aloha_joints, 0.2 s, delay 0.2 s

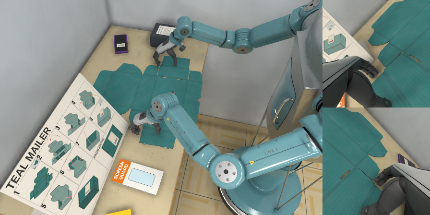R joints 51 15 -19 74 19 -82 12, 633 -234 801, -16 -1 -99, 99 4 -16, 70, tips 15 4 125, 20 89 125, 4 89 125. L joints 61 26 -53 81 34 -79 43, 610 175 801, -17 0 -99, -99 -4 17, 70, tips 15 -4 125, 21 -89 125, 4 -89 125. Torso joints 248. Base. Camera 427 672 1630, 15 -60 -79, -97 -25 0
[1.073, 0.450, -0.929, 1.415, 0.596, -1.380, 0.759, 0.73, 0.015, -0.004, 0.125, 0.021, -0.089, 0.125, 0.004, -0.089, 0.125, 0.894, 0.260, -0.340, 1.292, 0.338, -1.437, 0.205, 0.73, 0.015, 0.004, 0.125, 0.020, 0.089, 0.125, 0.004, 0.089, 0.125, 0.248, 0.000, 0.000, 0.000]

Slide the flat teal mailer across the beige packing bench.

[1.030, 0.503, -0.920, 1.526, 0.603, -1.415, 0.782, 0.73, 0.015, -0.004, 0.124, 0.021, -0.090, 0.125, 0.004, -0.089, 0.125, 0.814, 0.279, -0.335, 1.437, 0.329, -1.505, 0.253, 0.73, 0.015, 0.004, 0.125, 0.021, 0.090, 0.125, 0.004, 0.090, 0.125, 0.248, 0.000, 0.000, 0.000]
